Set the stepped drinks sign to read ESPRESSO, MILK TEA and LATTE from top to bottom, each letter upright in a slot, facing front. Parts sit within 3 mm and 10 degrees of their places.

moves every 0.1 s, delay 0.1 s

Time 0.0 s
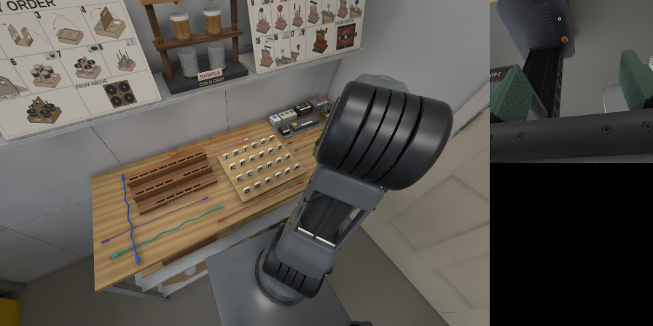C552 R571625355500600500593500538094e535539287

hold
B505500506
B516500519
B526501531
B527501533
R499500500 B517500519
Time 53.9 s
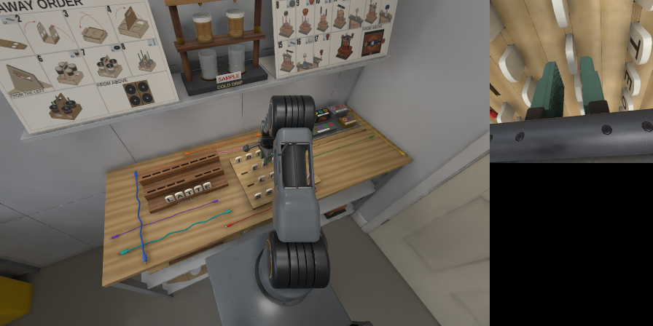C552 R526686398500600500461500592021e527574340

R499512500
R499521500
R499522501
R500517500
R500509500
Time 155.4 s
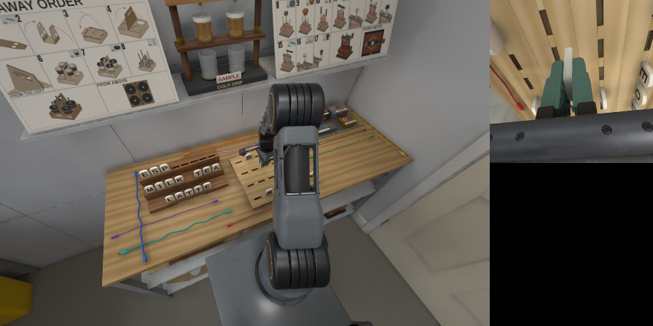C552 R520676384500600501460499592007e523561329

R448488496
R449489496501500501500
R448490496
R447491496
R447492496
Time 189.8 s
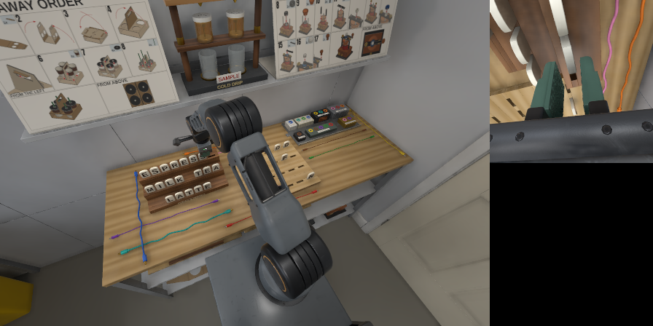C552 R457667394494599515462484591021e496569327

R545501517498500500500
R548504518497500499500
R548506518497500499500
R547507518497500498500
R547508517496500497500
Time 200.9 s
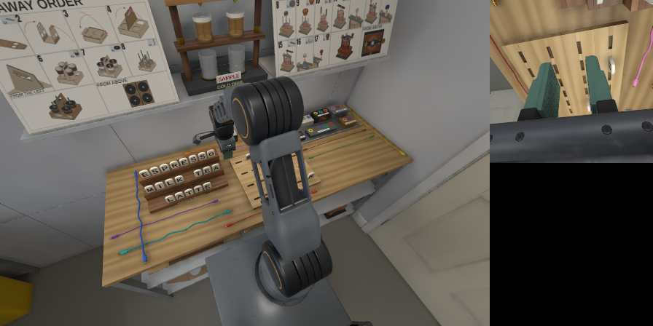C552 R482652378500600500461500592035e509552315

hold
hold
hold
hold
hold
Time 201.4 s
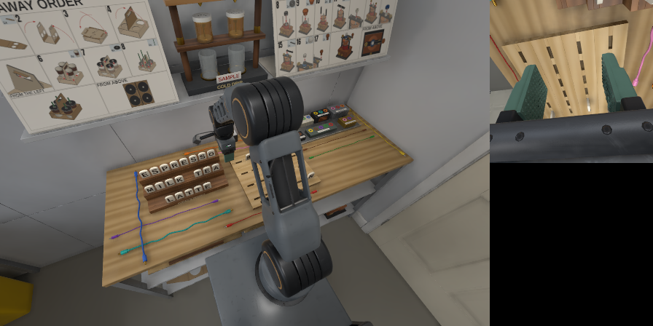C552 R482652378500600500461500592060e509552315

hold
hold
hold
hold
hold
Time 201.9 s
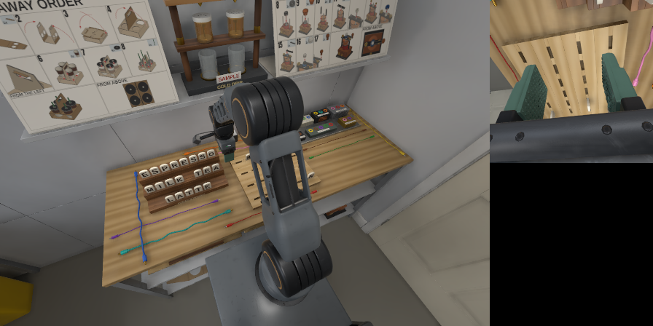C552 R482652378500600500461500592060e509552315

done
